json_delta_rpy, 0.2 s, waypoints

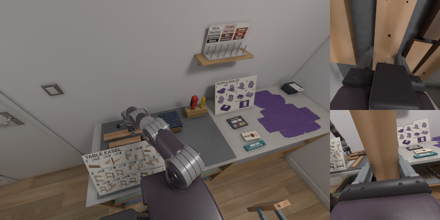R 431 -16 180, 0 100 0, 100 0 -1, 70. L -152 661 26, 0 0 -100, 0 -100 0, 60. Base. Head 75 50. Camera -39 77 933, 17 62 -76, 97 -26 0

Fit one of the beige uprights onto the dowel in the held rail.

{"right": {"position": {"x": -0.2, "y": -0.2, "z": 2.0}, "rotation": {"roll": 0.2, "pitch": 0.1, "yaw": 0.0}, "grip": 0.63}, "left": {"position": {"x": 0.2, "y": -0.4, "z": 15.2}, "rotation": {"roll": -0.1, "pitch": 0.0, "yaw": -0.2}, "grip": 0.53}, "base": {"forward": -0.1, "left": 0.1, "turn_left": 0.0}, "head": {"pan": -0.1, "tilt": 0.0}}
